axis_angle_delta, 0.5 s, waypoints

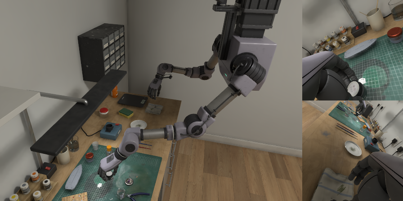R 438 -356 107, 0 0 -100, 50 86 0, 40, tips 15 19 124, 23 75 125, 5 74 125, -13 75 122, -34 75 109. L 660 390 81, 0 0 -100, -97 -22 0, 27, tips 15 -25 124, 22 -67 125, 5 -67 125, -12 -61 122, -31 -62 109. Base. Camera 461 1143 960, 1 -86 -51, -100 -3 4

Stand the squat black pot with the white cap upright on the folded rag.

right position: 0.0 0.0 0.0; gripper: 4.1; thumb: 0.0 0.0 0.1; index: 0.0 -0.1 0.0; middle: 0.0 0.1 0.0; ring: 0.0 0.0 0.0; little: 0.0 0.0 0.1
left position: 0.0 0.0 4.2; rotation: -0.21 0.95 -0.23 0.2; gripper: 1.2; thumb: 0.2 -2.0 -0.5; index: -0.1 1.0 -0.3; middle: 0.0 0.9 -0.3; ring: 0.0 -0.1 0.0; little: 0.0 -0.1 0.0
base: 0.0 0.0 0.0
